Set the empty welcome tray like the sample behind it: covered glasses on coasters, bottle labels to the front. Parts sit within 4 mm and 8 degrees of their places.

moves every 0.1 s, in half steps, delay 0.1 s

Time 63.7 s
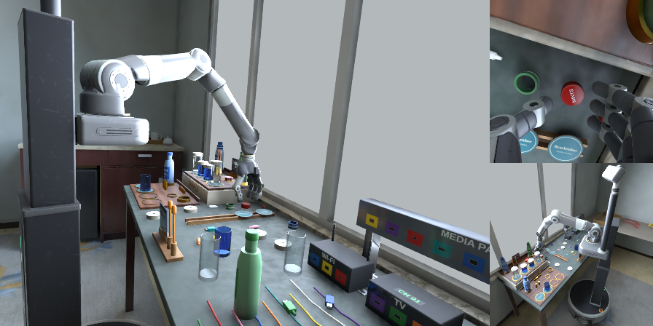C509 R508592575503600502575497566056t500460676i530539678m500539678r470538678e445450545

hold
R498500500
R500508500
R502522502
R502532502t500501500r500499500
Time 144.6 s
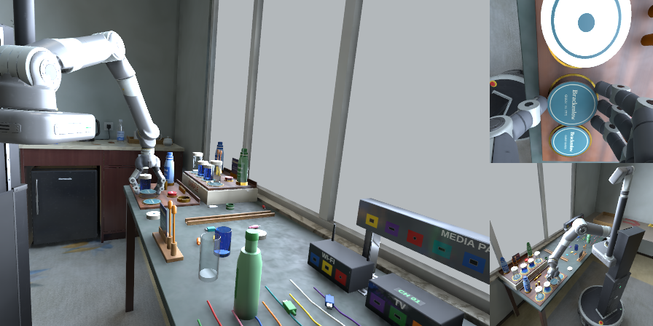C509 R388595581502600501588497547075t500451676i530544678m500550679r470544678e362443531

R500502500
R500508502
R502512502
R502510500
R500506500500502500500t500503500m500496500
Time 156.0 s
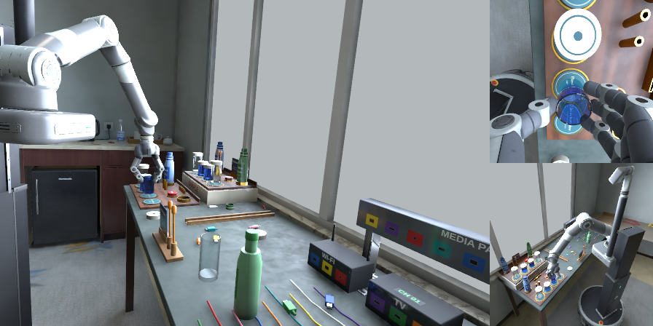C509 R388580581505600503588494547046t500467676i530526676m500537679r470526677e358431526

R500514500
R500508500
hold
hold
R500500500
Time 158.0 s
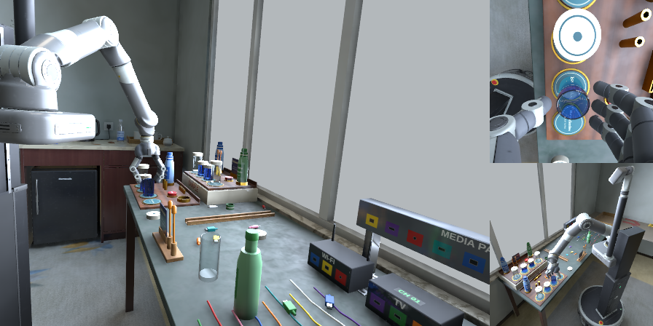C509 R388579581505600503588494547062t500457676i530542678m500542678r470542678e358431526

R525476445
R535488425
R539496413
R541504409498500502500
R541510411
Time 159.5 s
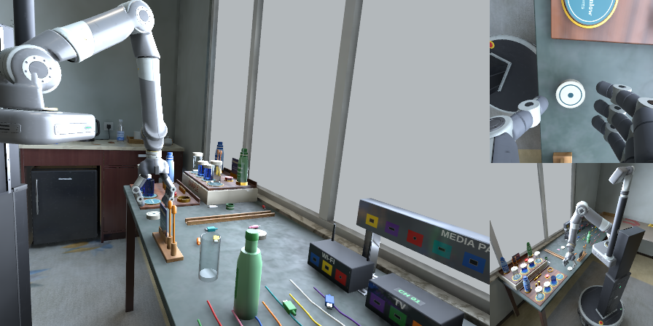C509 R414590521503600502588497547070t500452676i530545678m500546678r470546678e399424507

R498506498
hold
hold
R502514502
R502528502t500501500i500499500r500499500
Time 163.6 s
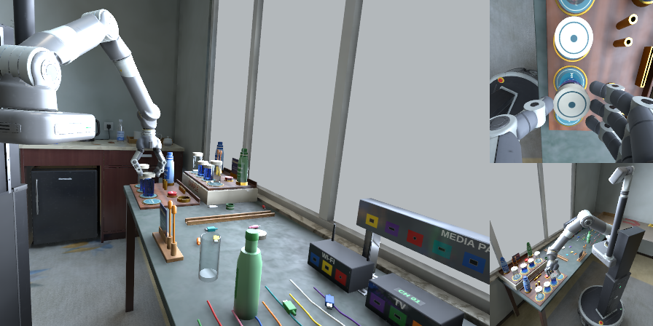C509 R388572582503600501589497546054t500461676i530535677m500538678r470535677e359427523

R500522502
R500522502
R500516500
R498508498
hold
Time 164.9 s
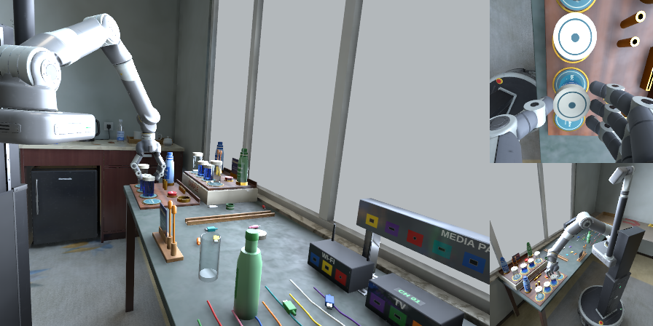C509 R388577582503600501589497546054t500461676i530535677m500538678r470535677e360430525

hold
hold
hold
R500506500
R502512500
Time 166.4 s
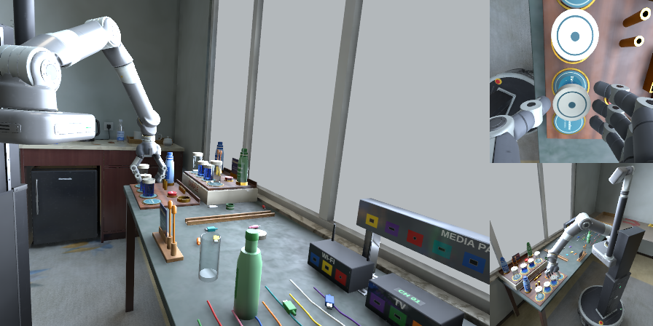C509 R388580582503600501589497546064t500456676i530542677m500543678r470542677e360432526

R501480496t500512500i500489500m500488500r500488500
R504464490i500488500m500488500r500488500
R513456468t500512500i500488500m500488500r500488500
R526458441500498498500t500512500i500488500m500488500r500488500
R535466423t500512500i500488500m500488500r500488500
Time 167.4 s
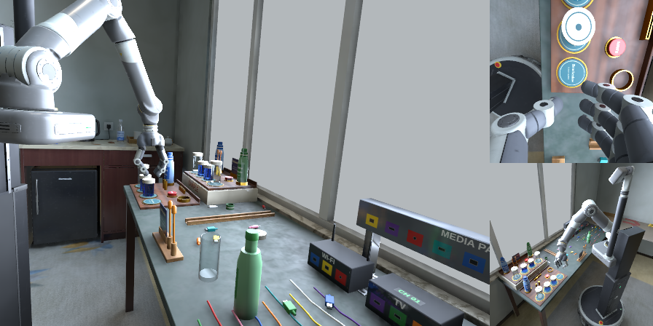C509 R401565552505600503588494547024t500475676i530522678m500522678r470522678e368412510

R542488408t500502500m500497500r500497500
R542490408500500498500i500500501m500500501r500500501
R542492408t500502500i500499500m500499500r500499500
R542492408t500500501i500499500
R542494408500498498500t500502499m500498499r500498499
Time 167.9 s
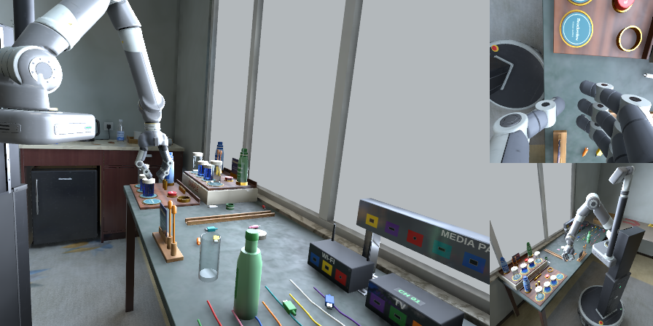C509 R413562526506600504588493548018t500478675i530521678m500520678r470520678e378404496

R542496408t500501500m500499500r500499500
R542496408500500498500t500502500i500499500m500498500r500499500
R542496408500500498500t500501500m500499500r500499500
R542498408t500499500i500501500m500501500r500501500
R542500408500500498500t500500501i500499500m500501500r500501500
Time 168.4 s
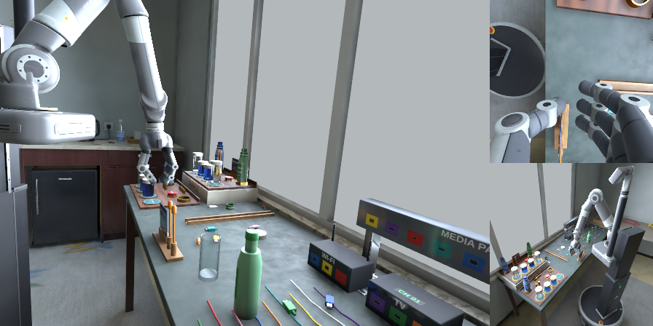C509 R425561500508600505587490549015t500480675i530519678m500518678r470518678e390399480

R541502409
R539504409500498498500
R539508413
R536512419
R526520443
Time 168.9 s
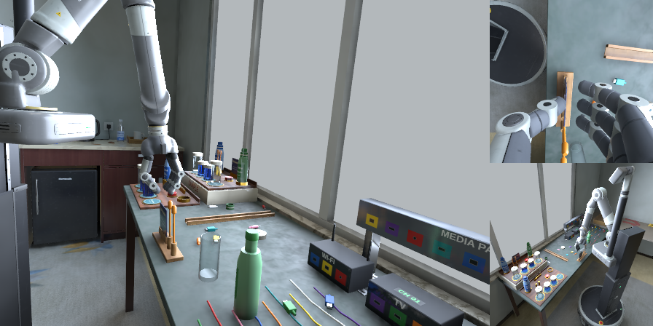C509 R436562475510599506586489550016t500479676i530519678m500519678r470519678e402398461

R513526470500500498500
R506518489
R501506496
hold
hold
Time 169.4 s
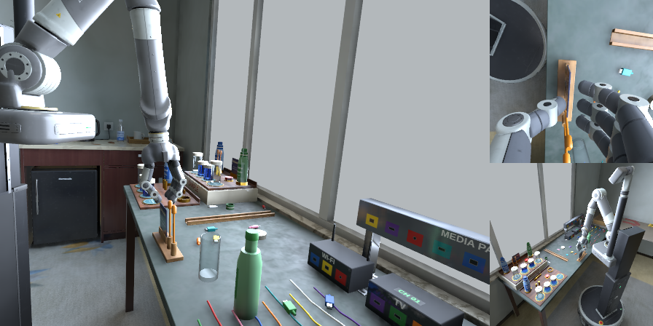C509 R438566468510599506586488550016t500479676i530519678m500519678r470519678e409402455

R500516500
R500534500500502500500
R500542500r500499500
R498542502t500502499i500498500m500498500r500497500
R496538501t500504499i500499500m500499500r500499500
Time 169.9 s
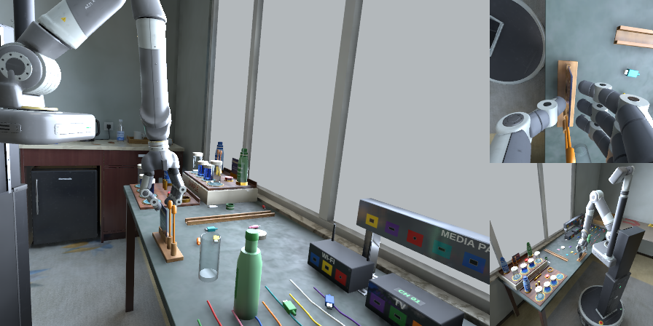C509 R438574469510599506586488549016t500480676i530519678m500519678r470519678e415407457

R498532500500502500500t500502499i500498500m500498500r500498500
R500518500t500503499i500499500m500499500
Rt500499500
hold
Rt500503500i500497500m500496500r500497500
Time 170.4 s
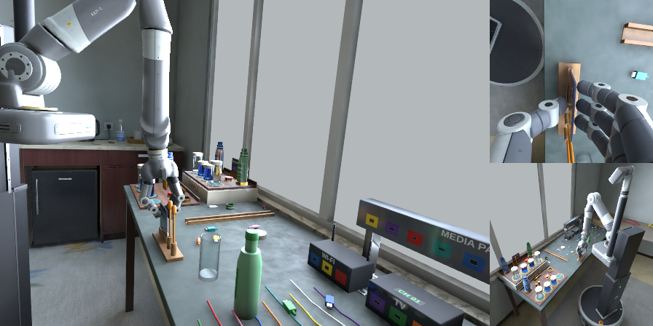C509 R438579469510599506587488548012t500482675i530517678m500517678r470516678e421413459

Ri500496500r500496500
Rt500504500i500496500m500495500r500496500
Rt500504500i500496500m500495500r500496500
Ri500496500m500495500r500496500
Rt500504500i500496500m500495500r500496500
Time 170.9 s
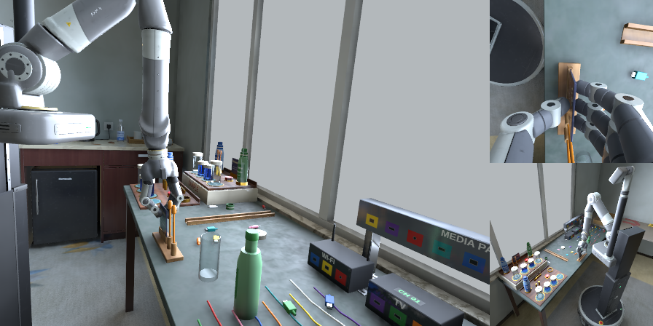C509 R438579469510599506587488548002t500486675i530512678m500512678r470512678e421413459

Rt500501501i500495500m500500499r500495500
Rt500502499i500499499m500499499r500499499
Rt500507496i500497498m500496498r500497498
Rt500512494i500496497m500493498r500495497
Ri500495498
R500496498t500511495i500495498r500494498
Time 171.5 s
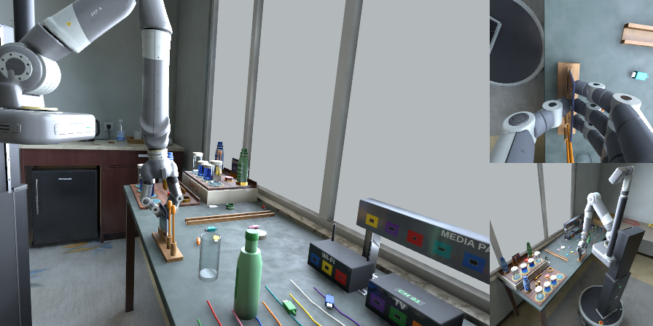C509 R438579469510599506587488548000t500488675i530510677m500509678r470510678e421413459

R500480498
R500462502
R498452510
R496454522
R494466550498500500500
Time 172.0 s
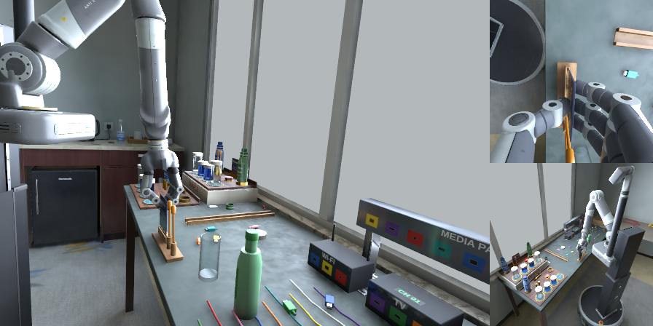C509 R438571470511599506587488548000t500488675i530509677m500509678r470509678e414406458

R493478580
R490484600
R487488605
R487490605
R489492606
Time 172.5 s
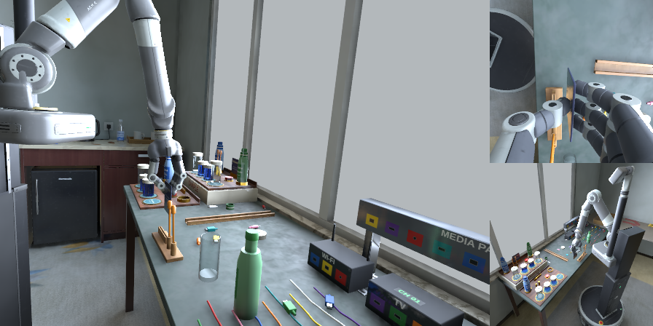C509 R435565494511599505587488548000t500488675i530509677m500509678r470509678e402403475

R489494606498502498500
R489496606
R486496607
R487498605
R489498604
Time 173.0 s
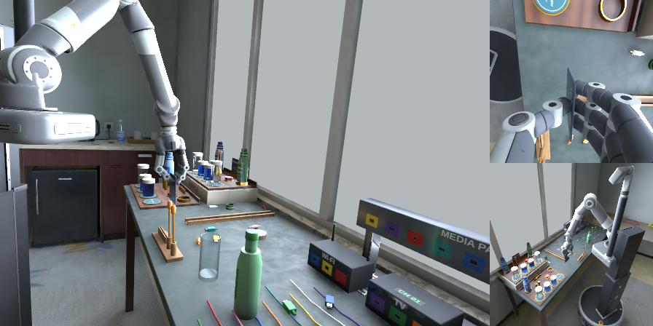C509 R432564524511599504587488547000t500488675i530509677m500509678r470509678e389406494

R489498606
R489500606
R489500606500500498500
R489500606
R486502607500500500500
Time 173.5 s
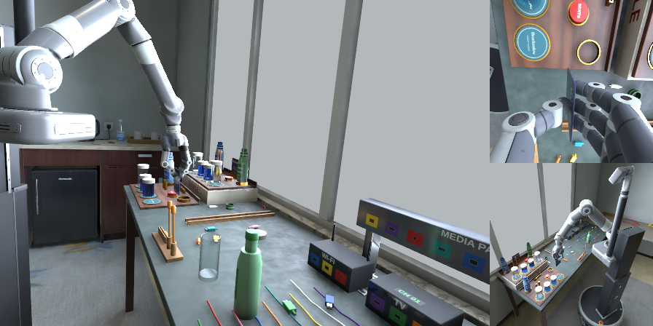C509 R429564554512599503587488547000t500488675i530509677m500509678r470509678e380415509

R489502606
R489504604500502498500
R487504605
R487506605
R489508604
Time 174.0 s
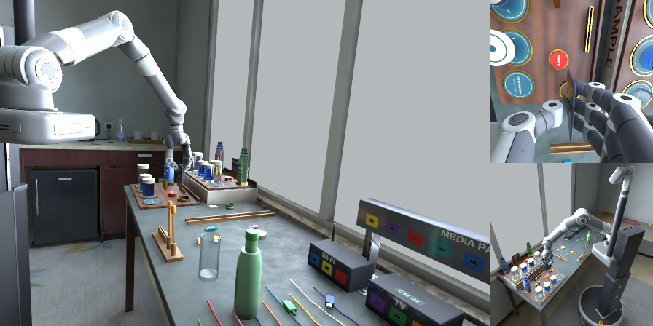C509 R425565584512599502588488547000t500488675i530509677m500509678r470509678e374429522

R489510604500500500500
R489512602
R491516592
R494522564
R496526536
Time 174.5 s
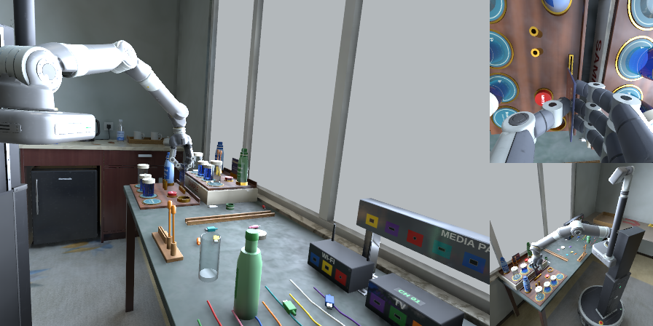C509 R422569611512599501588489547000t500488675i530509677m500509678r470509678e374451532

R499516516
hold
hold
hold
hold
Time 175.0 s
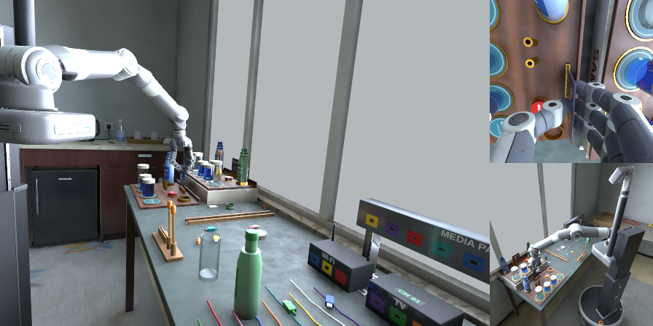C509 R422572614512599502588488547000t500488675i530509677m500509678r470509678e374458534

hold
R502502500498500500500
R502504502
R500506502
R500504502
R500506500
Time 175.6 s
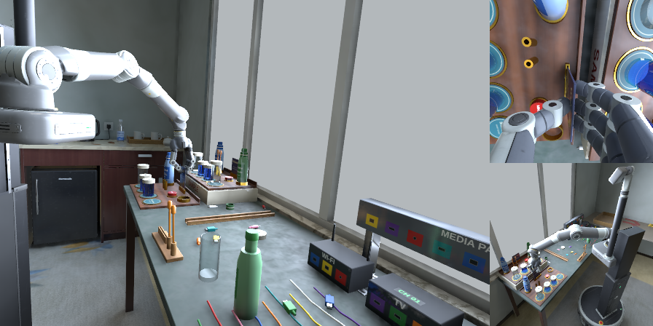C509 R422573614512599501588489547000t500488675i530509677m500509678r470509678e375460534

R500506500
R498504502
R498502502
R500506500
R503508496504500503500
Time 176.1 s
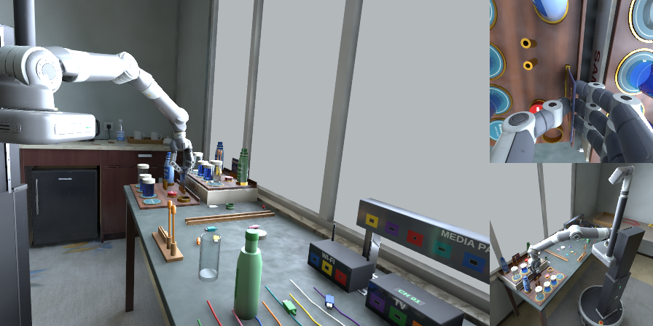C509 R422574615512599501588489547000t500488675i530509677m500509678r470509678e375461535

R503510494
R503508494504500501500
R499510496504500501500
R500510498
R500510498
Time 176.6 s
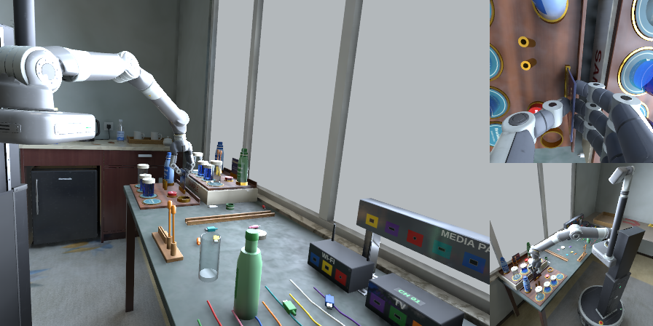C509 R422577614511599504588488546000t500488675i530509677m500509678r470509678e376460534

R500510500
R500508500
hold
Ri500496499r500494497
hold
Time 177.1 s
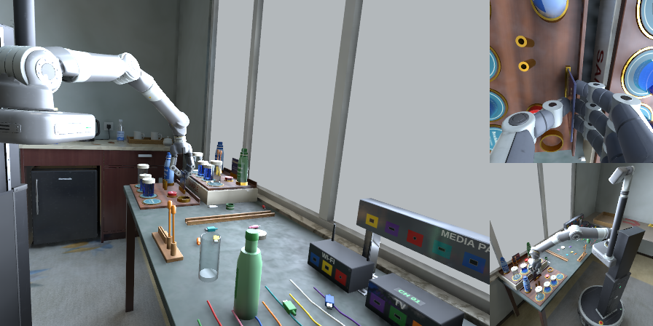C509 R423580614511599504588488546000t500488675i530509677m500509678r470509678e376461534

hold
Rt500506498i500498499m500497499r500497499
Rt500501500i500500499m500499500r500500501
Rt500498500i500501500m500502500r500502500
Rt500497500i500503500m500503500r500503500
Rt500496500i500504500m500504500r500504500
Ri500503500m500503500r500503500
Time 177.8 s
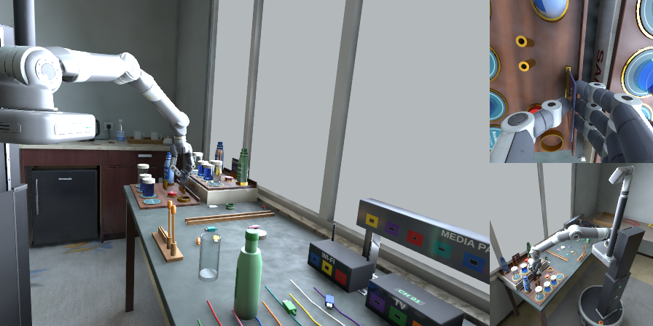C509 R423580614511599504588488546002t500486675i530511678m500511678r470511678e376461534

Rt500498500i500503500m500503500r500503500
Rm500503500
R500488500t500497500i500503500m500503500r500503500
R500468500m500503500
R501452494t500491500i500508500m500508500r500509500
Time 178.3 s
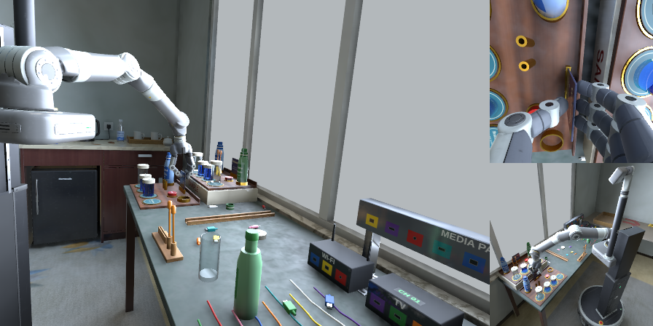C509 R423579614511599504588488546010t500483675i530515678m500516678r470515678e376461534

R505446485500502502500t500484500i500516500m500516500r500516500
R510452463t500477500i500520500m500523500r500519500e495440483
R521464435500504502500t500479500i500521500m500520500r500520500e496428477
R526474413500506502500m500513500r500514500e505424468
R532480402
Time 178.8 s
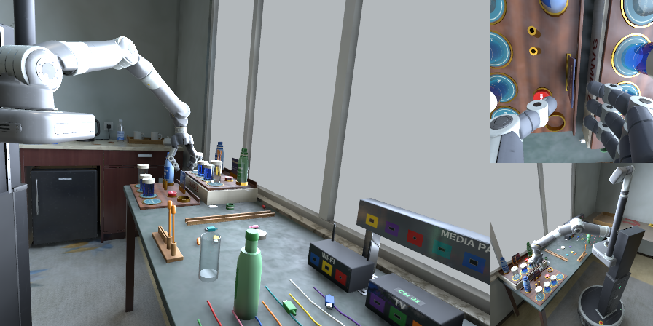C509 R425566606510599504589489545052t500462676i530535678m500537678r470535678e375445530

R533484400498504502500t500497500
R533484400498506502500
R530486402498506502500
R531490400498506502500
R533492400498506502500
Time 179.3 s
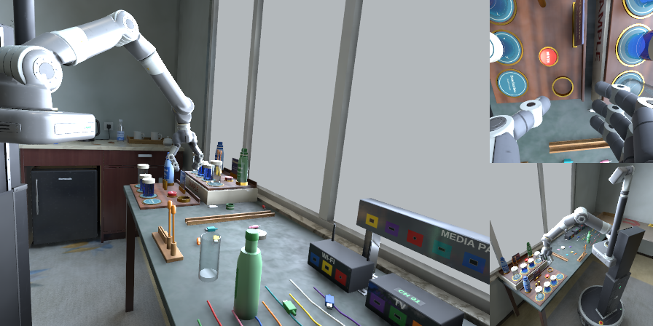C509 R434562578509600504591490540064t500455676i530543678m500542678r470543678e380427519

R532490402498506502500
R532490402
R531492400498504500500
R531494400500506502500
R533494400500506502500
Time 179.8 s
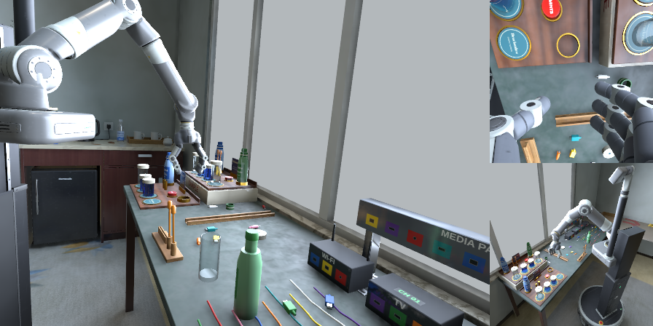C509 R443559550509600503593491536064t500455676i530543678m500543678r470543678e387416507

R533496400498506502500
R531496400498506502500
R533496400500506502500e525482458
R533496400500504502500e525484458
R533496400498504502500e528486454
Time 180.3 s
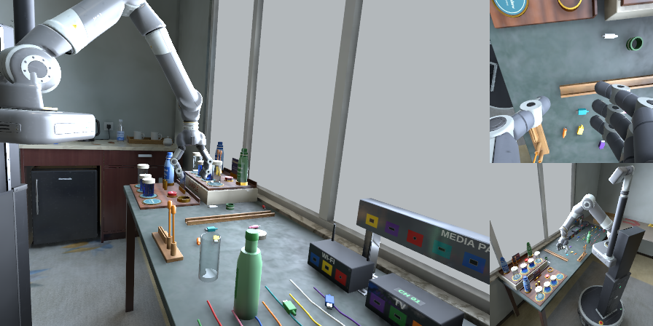C509 R451558522507600502595492531064t500455676i530543678m500543678r470543678e395409493

R533498400498506502500
R531498400500506502500
R531498400500506500500
R531500400498506500500
R533500400498506502500
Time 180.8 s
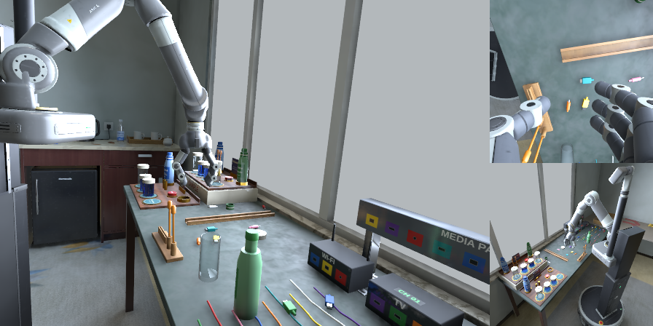C509 R460557493506600502596494526064t500455676i530543678m500543678r470543678e404406479

R533502400
R533502400500504500500
R533502400500506500500
R533504400500506502500
R533506400500506502500
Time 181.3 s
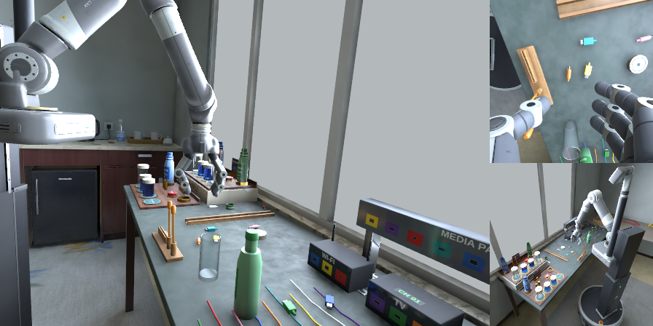C509 R469558465505600501598494521064t500455676i530543678m500543678r470543678e412406463

R531506400498506502500
R531508400498504500500
R530512402500504500500
R532516404500506500500e532526455
R531522408500506500500
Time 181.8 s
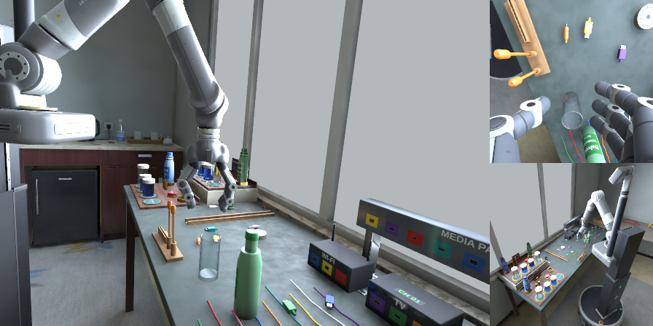C509 R478560437504600501599496517064t500455676i530543678m500543678r470543678e420410448

R522528429500504500500
R513534456498502500500
R505528481498502500500
R501514496
hold
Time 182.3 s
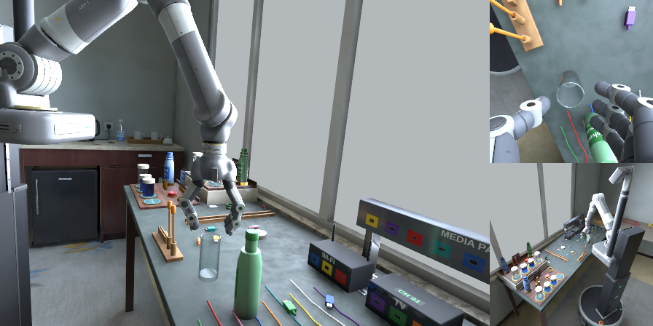C509 R483568420503600500599497513064t500455676i530543678m500543678r470543678e428418440

hold
hold
R500520502
R498540502
R498546500t500503500i500499501m500498500r500498500
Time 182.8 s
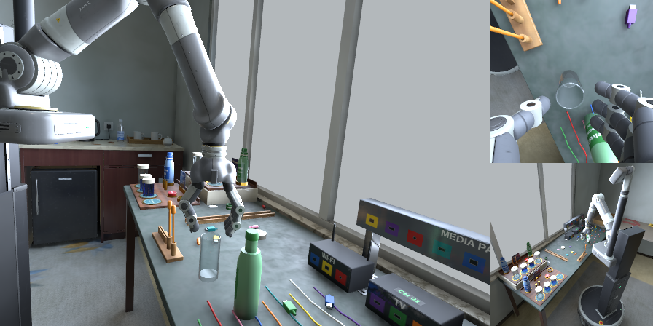C509 R483570421503600500599497513064t500455676i530543678m500543678r470543678e429419439

R498540500t500501500i500498500
R500522502t500504500
Rt500501500
Ri500499500
Rt500504500i500496500m500496500r500496500
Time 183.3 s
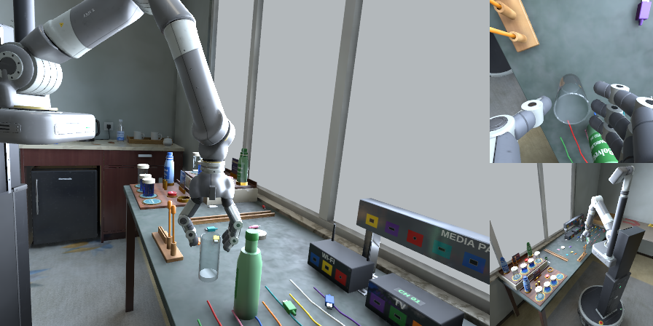C509 R482578421503600500599497513060t500458676i530541678m500541678r470541678e433424438

Rt500512500i500489500m500488500r500488500
Ri500489500m500488500r500488500
Rt500511500i500489500m500489500r500489500
Rt500501499i500503500m500499499r500502500
Rt500504498i500504500m500497498r500503499
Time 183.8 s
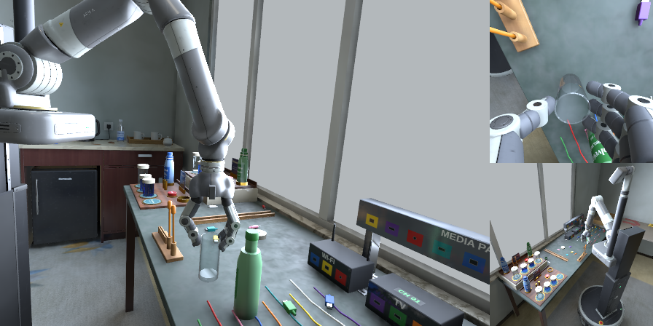C509 R482578421503600500599497513047t500465677i530529678m500535679r470529678e433424438

Rt500507497i500503499m500495497r500502499
Rm500494498r500500499
Rt500509498i500496499m500491498r500497499
Rm500490499r500497500
Ri500497500
R500496500t500507499m500489498
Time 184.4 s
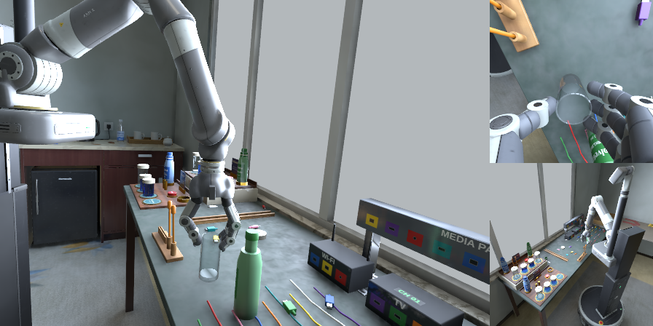C509 R482578421503600500599497513047t500467675i530531677m500537678r470530677e433424438

R498478502m500488498r500499500
R495454507t500507499r500499500
R483434528
R468428549500502500500
R458438568t500508498i500499500m500488498r500499500
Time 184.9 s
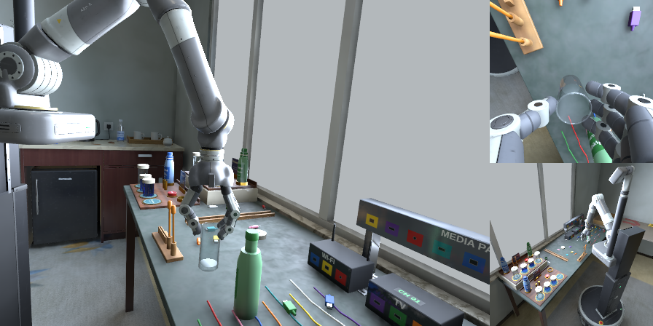C509 R481569423504600500599496513047t500466676i530529677m500537679r470528677e427417441

R452454579
R450468585
R447476587500502502500
R445482590
R445486590500502500500
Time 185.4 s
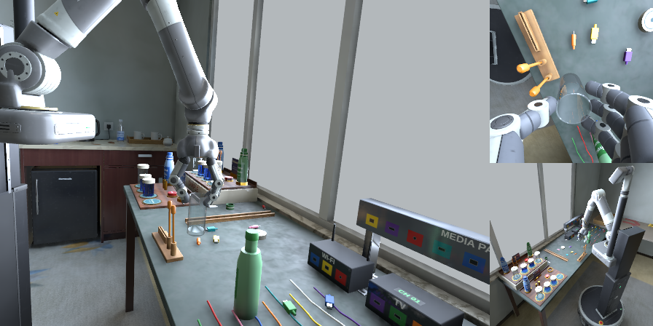C509 R468557445504600500599496511047t500467676i530529677m500537679r470527677e413404454

R445490590
R445492590502502500500
R447496591
R447498591
R445500590e459496554
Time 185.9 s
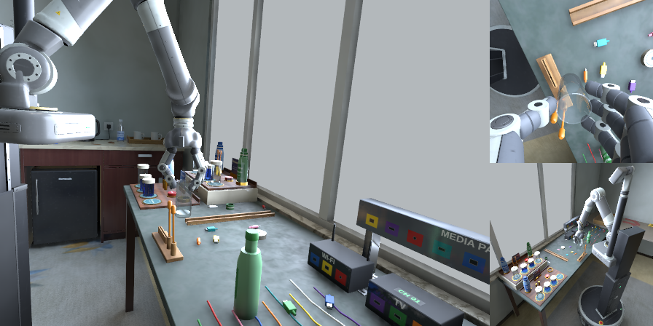C509 R452555471505600500599495510047t500467676i530529677m500537679r470527677e401399467

R445500590500502500500e456498556
R445504590
R445506590
R445506588502502500500
R445506590
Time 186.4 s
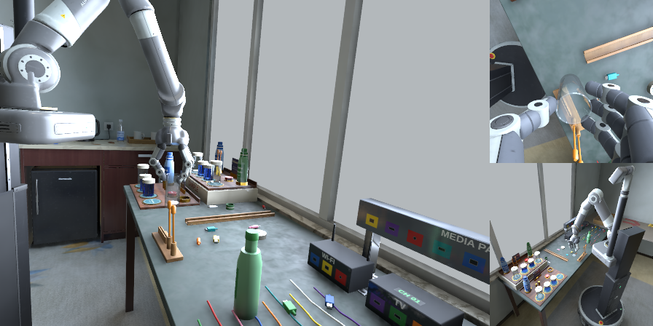C509 R437556496505600500600495508047t500467676i530529677m500537679r470527677e389399482

R445508590
R445510590500500500500
R447512591500502500500
R445512590
R445514588
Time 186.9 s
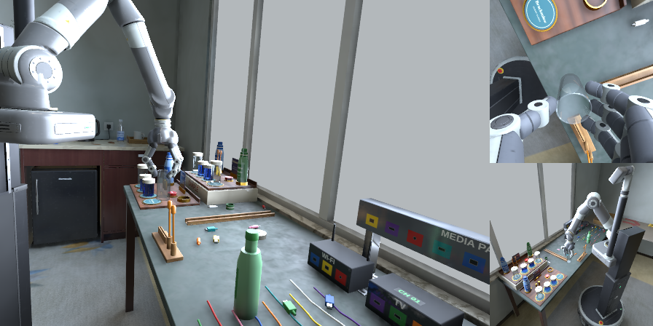C509 R422558522505600500600495507047t500467676i530529677m500537679r470527677e378403496

R447516589502502500500
R447518587
R447520587
R448522585
R453526575500502498500
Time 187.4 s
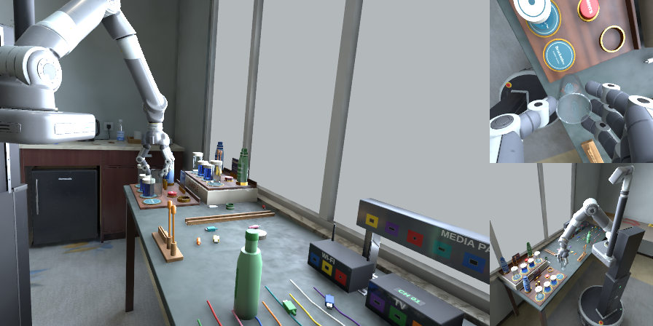C509 R407564547505600500600495505047t500467676i530529677m500537679r470527677e366411509

R467530553
R481528529
R492516511
hold
R500498498502500500500
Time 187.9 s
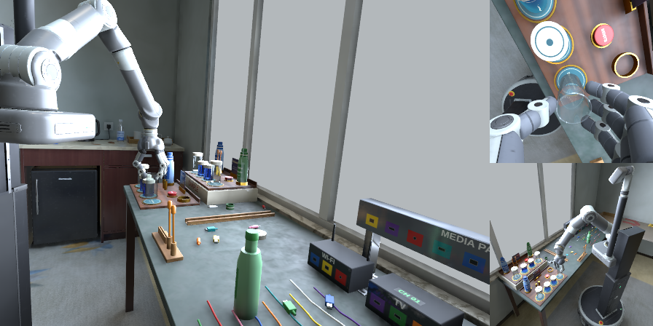C509 R399571560506600499600494504047t500467676i530529677m500537679r470527677e360420518

hold
R502500498
R502508498
R502514498i500499500m500487497r500499500
R502512498
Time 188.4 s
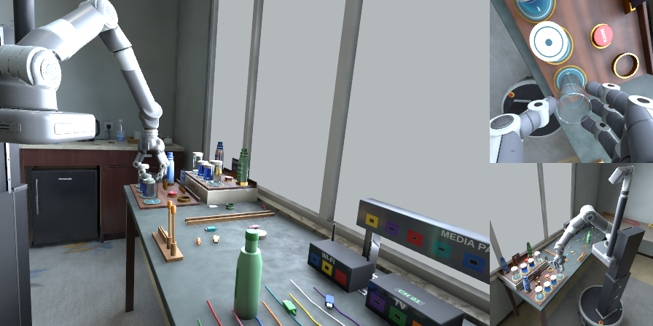C509 R399571560506600500600495504047t500467676i530529677m500537679r470527677e361420518

R500508500
R500502500
hold
hold
hold
